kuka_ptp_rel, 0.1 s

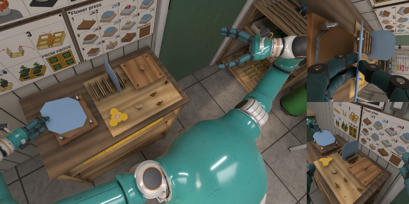R joints 48 86 63 137 -61 81 -68, 317 -217 390, 66 67 -34, 74 -65 15, 126, tips 0 -75 146, 12 74 147, -12 74 147. L joints 127 111 -123 78 0 72 -115, 503 451 127, 39 -82 -42, 3 -45 89, 0, tips 0 7 144, 12 -6 146, -12 -6 146. Torso joints 350. Base. Camera 83 292 892, 32 -31 -89, -54 -84 10

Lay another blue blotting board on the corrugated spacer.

R: PTP_REL {A1 -0.02, A2 0.00, A3 -0.05, A4 -0.01, A5 -0.03, A6 -0.03, A7 -0.02}
L: PTP_REL {A1 -0.15, A2 -0.14, A3 -0.08, A4 -0.04, A5 0.19, A6 -0.05, A7 -0.21}
